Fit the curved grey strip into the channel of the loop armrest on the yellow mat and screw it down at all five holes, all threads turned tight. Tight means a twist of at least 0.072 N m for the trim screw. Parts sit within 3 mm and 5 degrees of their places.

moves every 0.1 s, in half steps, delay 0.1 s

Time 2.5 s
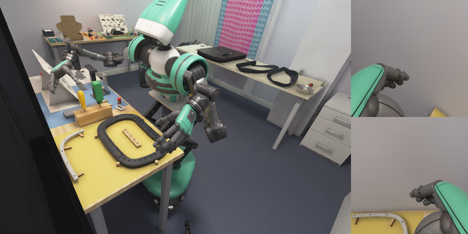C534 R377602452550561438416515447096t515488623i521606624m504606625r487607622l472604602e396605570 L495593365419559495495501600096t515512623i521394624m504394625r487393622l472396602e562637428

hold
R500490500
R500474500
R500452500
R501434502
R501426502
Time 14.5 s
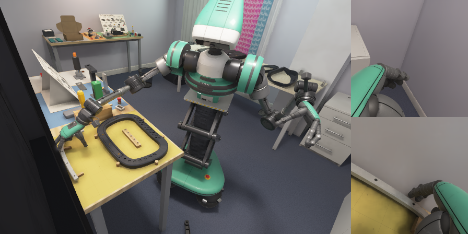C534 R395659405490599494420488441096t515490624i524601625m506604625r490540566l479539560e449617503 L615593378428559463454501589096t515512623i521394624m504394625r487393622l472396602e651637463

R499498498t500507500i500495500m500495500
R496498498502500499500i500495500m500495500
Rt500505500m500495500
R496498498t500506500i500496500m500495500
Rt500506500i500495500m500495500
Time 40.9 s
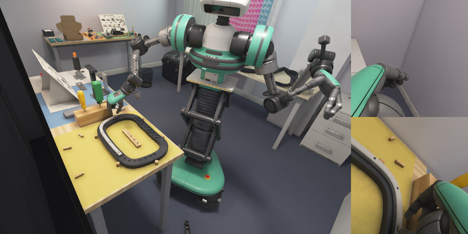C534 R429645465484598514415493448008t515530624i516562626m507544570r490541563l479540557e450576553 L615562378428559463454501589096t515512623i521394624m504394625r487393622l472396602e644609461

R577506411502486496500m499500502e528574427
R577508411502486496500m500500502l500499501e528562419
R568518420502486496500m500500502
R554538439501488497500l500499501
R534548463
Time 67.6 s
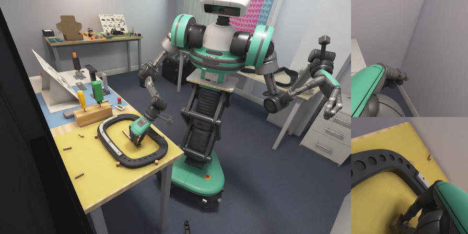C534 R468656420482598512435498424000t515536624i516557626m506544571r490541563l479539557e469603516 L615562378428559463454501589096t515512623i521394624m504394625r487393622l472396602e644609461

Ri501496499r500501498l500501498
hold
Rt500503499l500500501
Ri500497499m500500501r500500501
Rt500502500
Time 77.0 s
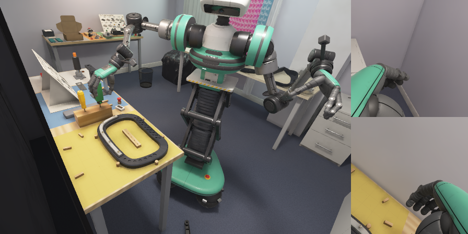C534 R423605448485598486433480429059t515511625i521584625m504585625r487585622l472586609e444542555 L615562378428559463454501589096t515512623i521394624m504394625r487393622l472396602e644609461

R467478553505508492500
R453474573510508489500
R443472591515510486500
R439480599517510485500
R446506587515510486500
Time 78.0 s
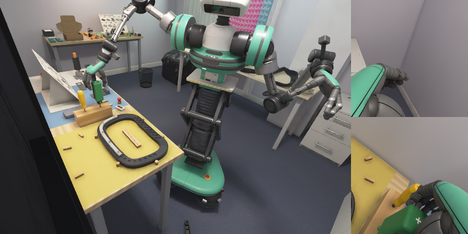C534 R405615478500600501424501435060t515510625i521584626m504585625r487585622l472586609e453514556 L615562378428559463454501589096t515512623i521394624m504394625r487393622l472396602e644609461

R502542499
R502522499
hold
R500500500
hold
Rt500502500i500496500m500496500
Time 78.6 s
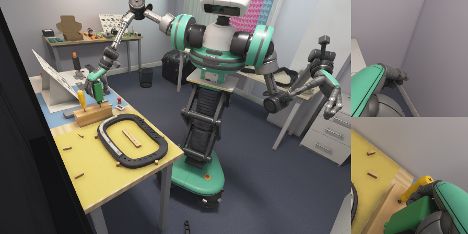C534 R405622478500600501424500435060t515510625i521584626m504585625r487585622l472586609e449522557 L615562378428559463454501589096t515512623i521394624m504394625r487393622l472396602e644609461

Rt502517500i501491500m500492501
Rt501519501i501491501m500492501
Rt502525497i500491500m500492500
Rt503525495i499491500m500491500
Rt502525494i499489499m500490499
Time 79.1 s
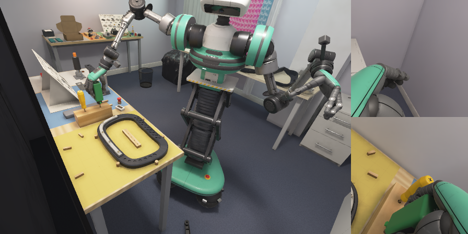C534 R405622478500600501424500435038t517524626i522577626m504577627r487585622l472586609e449522557 L615562378428559463454501589096t515512623i521394624m504394625r487393622l472396602e644609461

Rt501525495
Rt499525494m500491498
Rt498525494
Rt498526493
hold
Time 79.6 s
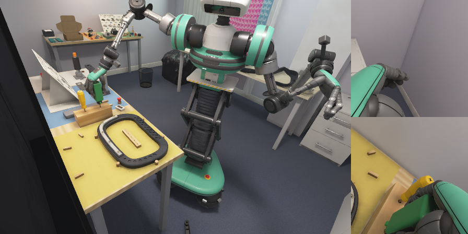C534 R405622478500600501424501435037t516525626i521577627m504577627r487585622l472586609e449522557 L615562378428559463454501589096t515512623i521394624m504394625r487393622l472396602e644609461

hold
R497482499e506480494
R497460499
R499434498
R502418499
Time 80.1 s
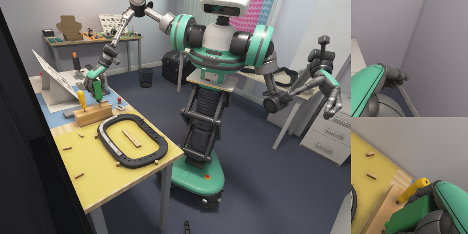C534 R405618478501600501424501435037t514526626i521577627m504578628r487585622l472586609e450518556 L615562378428559463454501589096t515512623i521394624m504394625r487393622l472396602e644609461

R504402500501502502500
R511402495501504502500
R541434482500512500500
R573474469499520498500
R592504462500526500500e494502490
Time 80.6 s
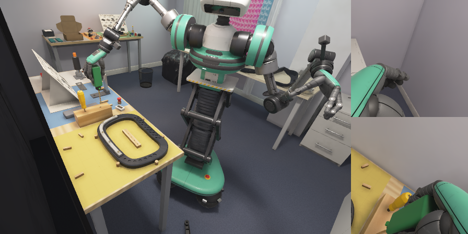C534 R410599476500600501421501439037t513526626i521577627m504578628r487585622l472586609e459503555 L615562378428559463454501589096t515512623i521394624m504394625r487393622l472396602e644609461

R587514463500528500500e481516481
R567532471500520500500e470530478
R541546482500512500500e465540481
R516548492e470538486
R503540498e479530492
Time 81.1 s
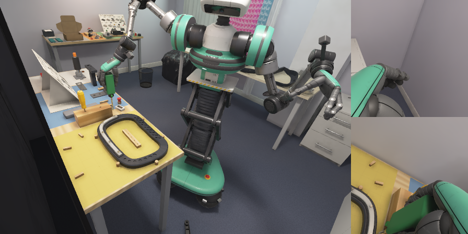C534 R427606469500600501411500454037t513526626i521577627m504578628r487585622l472586609e454508551 L615562378428559463454501589096t515512623i521394624m504394625r487393622l472396602e644609461

R500522500499500498500
hold
hold
hold
hold
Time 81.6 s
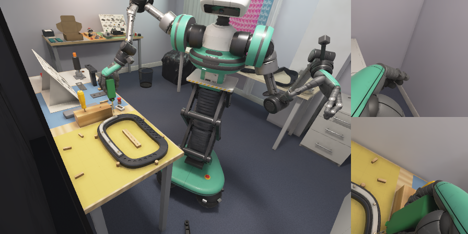C534 R427610469500600501411501454037t513526626i521577627m504578628r487585622l472586609e451512550 L615562378428559463454501589096t515512623i521394624m504394625r487393622l472396602e644609461

R502498496501500502500
R505500492500500504500
R506504494500500504500
R505504497
R502504499
R500506500
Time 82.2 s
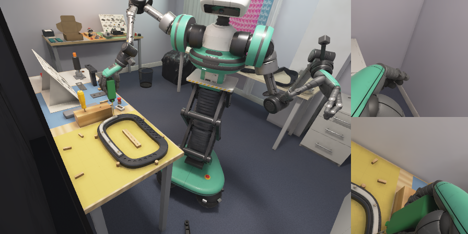C534 R427611468498600501411499454037t513526626i521577627m504578628r487585622l472586609e450514550 L615562378428559463454501589096t515512623i521394624m504394625r487393622l472396602e644609461

R498506501
R500506500
R500508500
R500512500
R501516502
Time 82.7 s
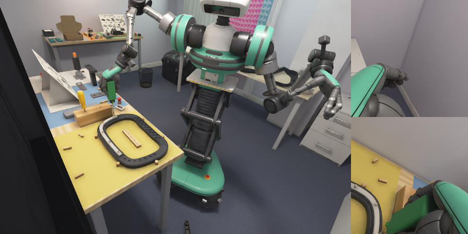C534 R427613468498600501411499454037t513526626i521577627m504578628r487585622l472586609e449515549 L615562378428559463454501589096t515512623i521394624m504394625r487393622l472396602e644609461

R501522502502500499500
R499522503
hold
hold
hold
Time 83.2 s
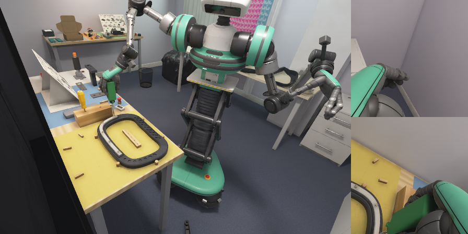C534 R427613467497600501411498454037t512526626i521577627m504578627r487585622l472586609e449517549 L616562378428559463454501589096t515512623i521394624m504394625r487393622l472396602e644609461

hold
hold
R500520504
hold
R500520504
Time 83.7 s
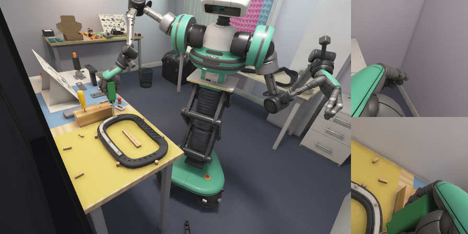C534 R427613468498600501411498454037t512526626i521577627m504578627r487585622l472586609e449517549 L616562378428559463454501589096t515512623i521394624m504394625r487393622l472396602e644609461

hold
hold
R498520504
hold
hold
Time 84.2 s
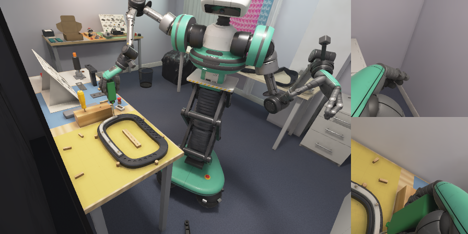C534 R427614467497600501411498454037t512526626i521577627m504578627r487585622l472586609e448517549 L615562378428559463454501589096t515512623i521394624m504394625r487393622l472396602e644609461

hold
R499520506
hold
hold
hold
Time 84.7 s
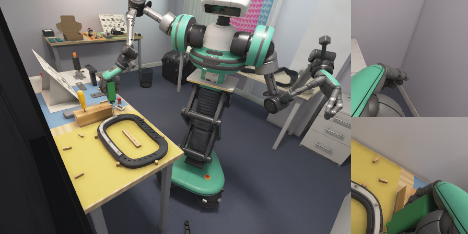C534 R427614468498600501411499454037t512526626i521577627m504578627r487585622l472586609e448517549 L616562378428559463454501589096t515512623i521394624m504394625r487393622l472396602e644609461

hold
hold
R500520504
hold
hold
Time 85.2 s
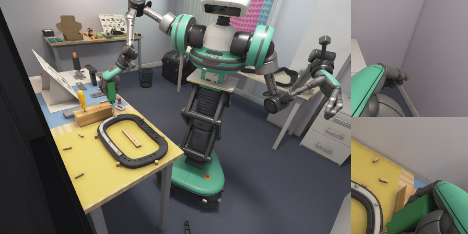C534 R427614468498600501411499454037t512526626i521577627m504578627r487585622l472586609e448517549 L615562378428559463454501589096t515512623i521394624m504394625r487393622l472396602e644609461

hold
hold
Rt511524495i499491499
Rt517523496i499495500
Rt523521497i499499500m497489498
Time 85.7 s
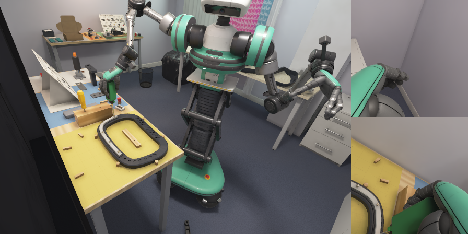C534 R428614467497600501412498453034t497527624i522572626m507580627r487585622l472586609e448518549 L616562378428559463454501589096t515512623i521394624m504394625r487393622l472396602e644609461

Rt525522497r500499500
Rt525521498i499499500m497490499
R499514506t526520498
R499506506
R499498506
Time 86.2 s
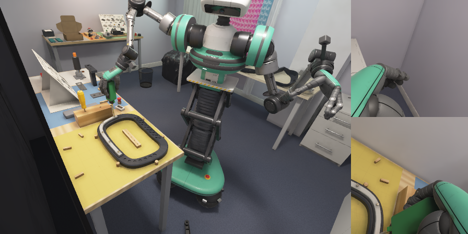C534 R428614468497600501412498452036t499527624i522574627m507581627r487584622l472586609e448517549 L615562378428559463454501589096t515512623i521394624m504394625r487393622l472396602e644609461

R498496504
hold
hold
R499498503500504500500
R499492503500492500500e508484498
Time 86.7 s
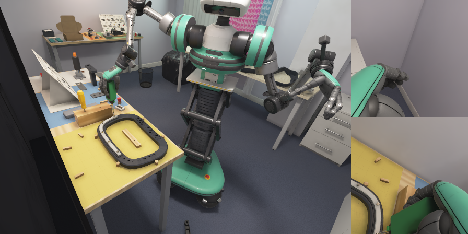C534 R428614468498600501412499452036t501527625i522574627m507582628r487584622l472586609e449516550 L615562378428559463454501589096t515512623i521394624m504394625r487393622l472396602e644609460

R499488503500478500500e515470502
R499486503501470502500e518468503
R499488503501470502500
R501492502500470500500
R501492502500468500500t514521495i499494499
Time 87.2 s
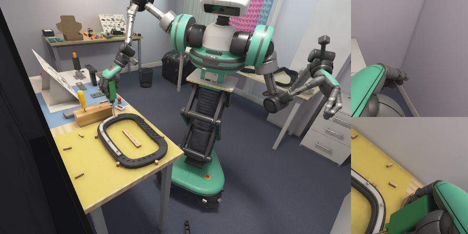C534 R428613469498600502426500432038t510526626i522577627m506581628r487584622l472586609e452510551 L615562378428559463454501589096t515512623i521394624m504394625r487393622l472396602e644609461

R501494502500466500500t508522495
R501494502501466502500t503523494
R501494502499466503500t498524494i500492499
R501492502498466501500t496524493m500492498
R502488503500474500500
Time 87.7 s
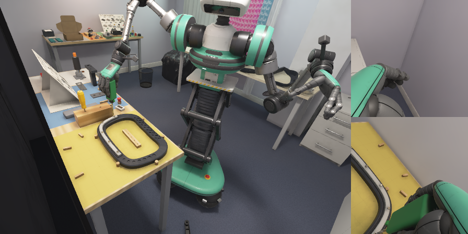C534 R428612469498600501450500413037t513527627i521578627m504580628r487584622l472586609e455504549 L615562378428559463454501589096t515512623i521394624m504394625r487393622l472396602e644609461

R499482503500482500500
hold
R500492500
R501496502500500500500
hold
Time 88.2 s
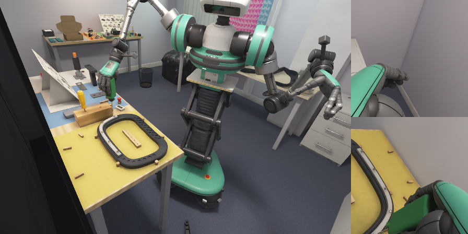C534 R428610469498600501460500408037t509528626i522578627m505581628r487584622l472586609e459499544 L615562378428559463454501589096t515512623i521394624m504394625r487393622l472396602e644609461

hold
R498498492500508500500
R492496484500516500500
R486496473500524500500
R482494467500530500500
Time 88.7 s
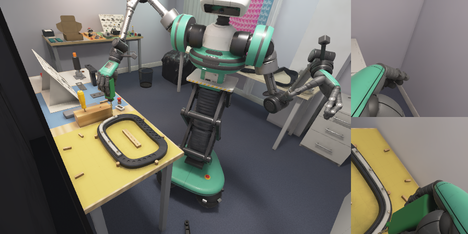C534 R426610468498600501454500411037t509528626i522578627m505581628r487584622l472586609e458499544 L615562378428559463454501589096t515512623i521394624m504394625r487393622l472396602e644609461

R481494462498536501500e481520484
R480494460498538501500e480522479
R479492459498538501500
R479494459499538498500
R479492461498536501500
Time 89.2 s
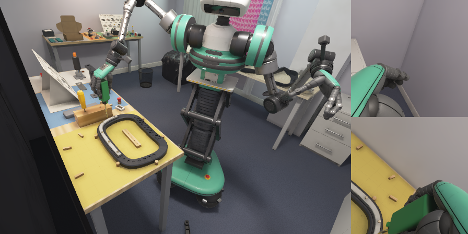C534 R421609458498600501429500430037t509528626i522578627m505581628r487584622l472586609e454504539 L615562378428559463454501589096t515512623i521394624m504394625r487393622l472396602e644609461

R481496465498534501500
R486500473498526501500
R493506481500518500500
R496504490500508500500
hold
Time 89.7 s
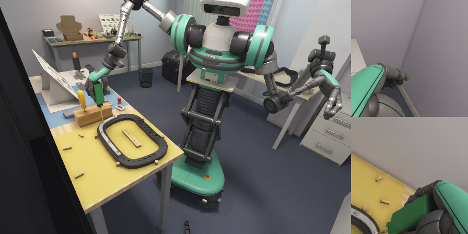C534 R418610451499600501414500449037t509528626i522578627m505581628r487584622l472586609e451508530 L615562378428559463454501589096t515512623i521394624m504394625r487393622l472396602e644609461

hold
hold
hold
R500504500
R498508501
R498510501
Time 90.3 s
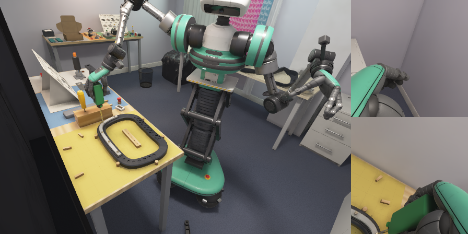C534 R417611451499600501414500449037t509528626i522578627m505581628r487584622l472586609e450508529 L615562378428559463454501589096t515512623i521394624m504394625r487393622l472396602e644609461

R500508500
R500506500
R500506500
R500508500
R501512502e498504492
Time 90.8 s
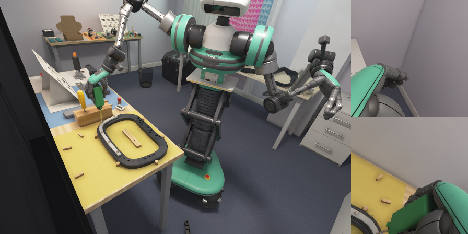C534 R417613451499600501414499449037t509528626i522578627m505581628r487584622l472586609e449510528 L615562378428559463454501589096t515512623i521394624m504394625r487393622l472396602e644609461

R501516502e498506492
R501520502e496510493
R499520503e495512496
Re494510499
R499520506
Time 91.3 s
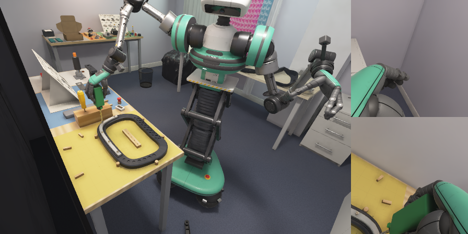C534 R417613450498600501414498448037t507528626i522578627m505581628r487584622l472586609e449510527 L616562378428559463454501589096t515512623i521394624m504394625r487393622l472396602e644609461

R499520506
hold
R499520506
hold
hold
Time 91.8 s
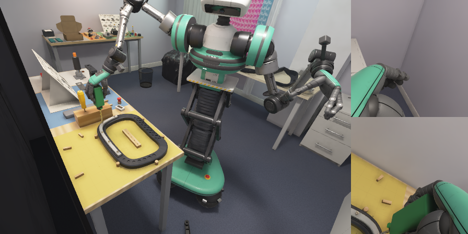C534 R417614450498600500414498448037t507528626i522578627m505581628r487584622l472586609e449511527 L616562378428559463454501589096t515512623i521394624m504394625r487393622l472396602e644609461

hold
R499520506
hold
hold
hold
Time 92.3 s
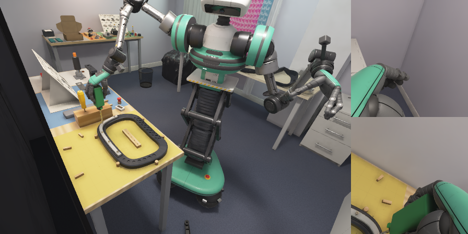C534 R417614450498600500414498448037t507528626i522578627m505581628r487584622l472586609e449511527 L615562378428559463454501589096t515512623i521394624m504394625r487393622l472396602e644609461

hold
R499520506
hold
hold
hold
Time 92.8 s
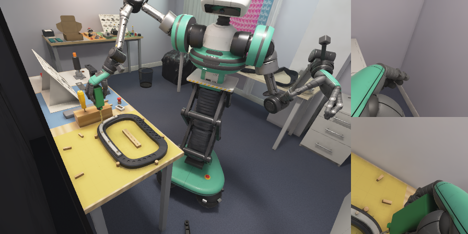C534 R417614450498600500414498448037t507528626i522578627m505581628r487584622l472586609e449511527 L615562378428559463454501589096t515512623i521394624m504394625r487393622l472396602e644609461

hold
hold
hold
R499518506
hold
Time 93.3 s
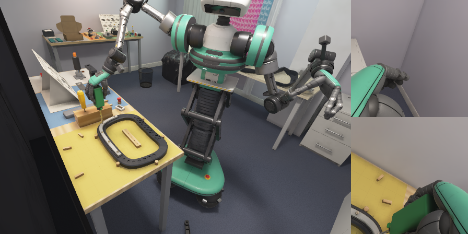C534 R417614450498600501414498448037t507528626i522578627m505581628r487584622l472586609e449511527 L615562378428559463454501589096t515512623i521394624m504394625r487393622l472396602e644609461

R499518506
hold
hold
R499516506t511521495i500494499
Rt514521497i500496500m498489499
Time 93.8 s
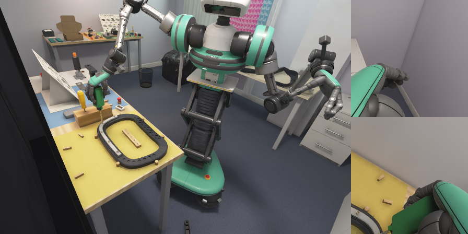C534 R417615450498600501415498447035t498529624i522575627m507583627r487585622l472586609e448511527 L615562378428559463454501589096t515512623i521394624m504394625r487393622l472396602e644609461

Rt518520497i499499500m497490499
Rt521519498i499501500m496491499
Rt522518498
R498512504
R498504504
R498496504
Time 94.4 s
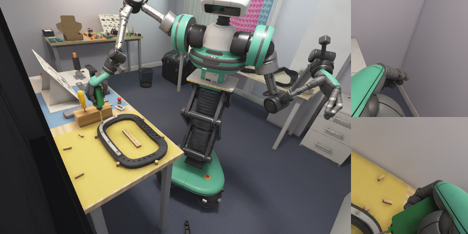C534 R417615450497600501416498446035t497528623i522575627m507583627r487584622l472586609e448511528 L615562378428559463454501589096t515512623i521394624m504394625r487393622l472396602e644609461

R498494504
Ri499496500
Ri499494500
Ri499493499
Rt519519497
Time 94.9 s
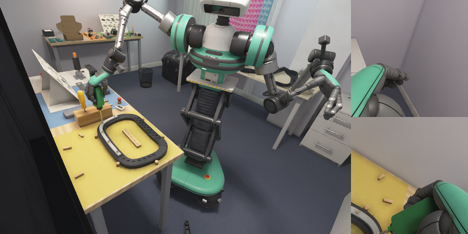C534 R417615451498600501416499446036t498528624i522575627m507583627r487584622l472586609e449511528 L615562378428559463454501589096t515512623i521394624m504394625r487393622l472396602e644609461

R500496500500504500500i499495499
R501492502500492500500e504492502
R501488502500480500500e506488510
R502488503500472500500e507488512
R500490504500470500500
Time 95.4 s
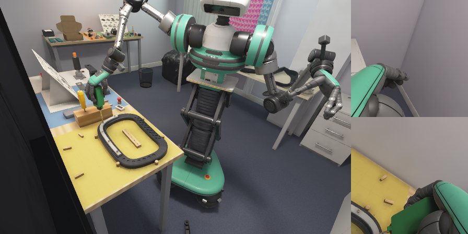C534 R417614451499600501420499440036t500527624i521575627m507582628r487584622l472586609e449510530 L615562378428559463454501589096t515512623i521394624m504394625r487393622l472396602e644608461

R499492503500468500500
R501492502501468502500
R501492502501468502500t508521495
R502494503500468500500t504523495i500491499
R499494503500468500500t500524494
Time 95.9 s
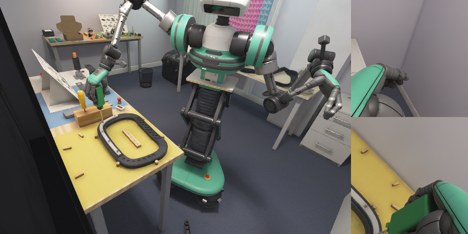C534 R417613452499600501441500419038t510527626i521578627m504581628r487584622l472586609e451506530 L615562378428559463454501589096t515512623i521394624m504394625r487393622l472396602e644609461

R499494503500468500500t498524493
R499488503500474500500t498524493
R502482503500482500500t500524493
R501484502e512488493
Re502498503
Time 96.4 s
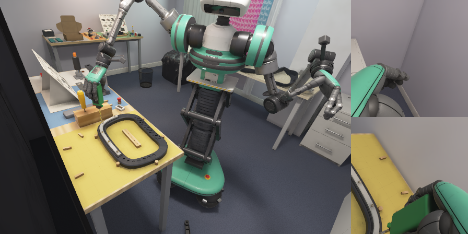C534 R417611452499600500462500408037t505528625i521578627m504583628r487584622l472586609e458499518 L615562378428559463454501589096t515512623i521394624m504394625r487393622l472396602e644609461

hold
R499498503
hold
R502496496500502500500
R504496488500508500500
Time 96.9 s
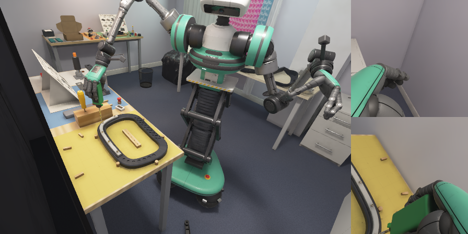C534 R417611453499600500463500407037t505529625i521578627m504583628r487584622l472586609e458498519 L615562378428559463454501589096t515512623i521394624m504394625r487393622l472396602e644609461

R507494477498516501500
R511494468498524501500
R514492461498528501500e478522521
R516494457500532500500e468536524
R516492457500532500500e467542523
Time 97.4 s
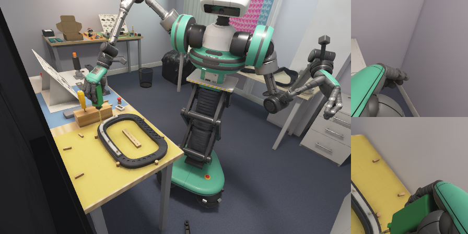C534 R419610446499600500449499414037t505529625i521578627m504583628r487584622l472586609e456500520 L615562378428559463454501589096t515512623i521394624m504394625r487393622l472396602e644609461

R514492461500530500500e473538510
R512492467498524501500e482530497
R509492473498518501500e487520494
R507496484498510501500e493512493
Re498504497
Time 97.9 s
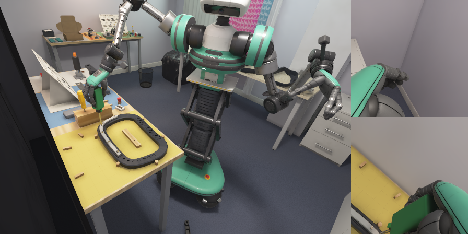C534 R422609437499600500430499428037t505529625i521578627m504583628r487584622l472586609e450509522 L615562378428559463454501589096t515512623i521394624m504394625r487393622l472396602e644609461

hold
R501498502500500500500
hold
Re498504504
Re484526519
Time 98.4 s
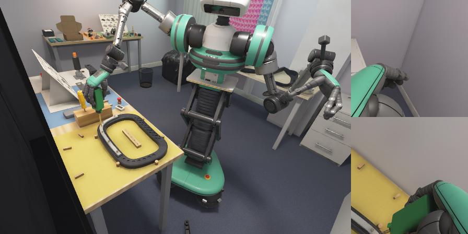C534 R422609436498600500429499430037t505529625i521578627m504583628r487584622l472586609e450509522 L615562378428559463454501589096t515512623i521394624m504394625r487393622l472396602e644609461

Re471550537
R500498500e468564543
Re471568541
Re477566535
Re482560528
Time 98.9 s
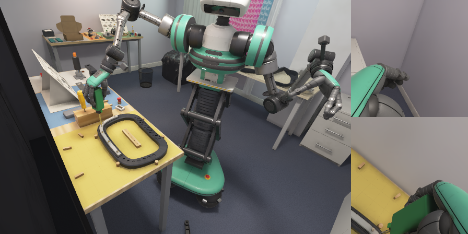C534 R422609436499600500429499430037t505529625i521578627m504583628r487584622l472586609e444521529 L615562378428559463454501589096t515512623i521394624m504394625r487393622l472396602e644609461

Re486558523
R502496499e489552521
R503498501e492548514
Re495538510
Re495534508
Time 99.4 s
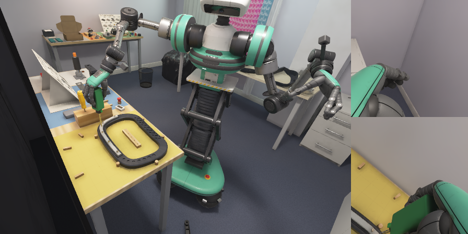C534 R422609437498600501429499430037t505529625i521578627m504583628r487584622l472586609e441534535 L615562378428559463454501589096t515512623i521394624m504394625r487393622l472396602e644609461

hold
hold
hold
R505496490499506498500
R507496481499512498500
R509500476498516501500
